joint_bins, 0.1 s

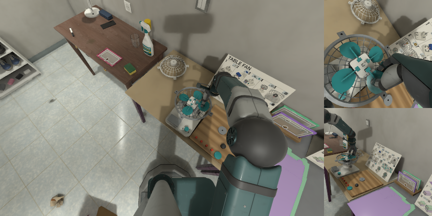R joints -76 53 75 45 11, 181 584 188, -22 -44 -87, 35 80 -50, 5, tips 16 34 124, 21 57 124, 4 51 125. Torso joints 715. Base. Head 90 65. Camera -60 234 884, 0 42 -91, 100 0 0

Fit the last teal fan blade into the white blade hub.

128 127 131 124 127 0 128 128 128 128 128 128 128 128 128 128 128 128 128 128 128
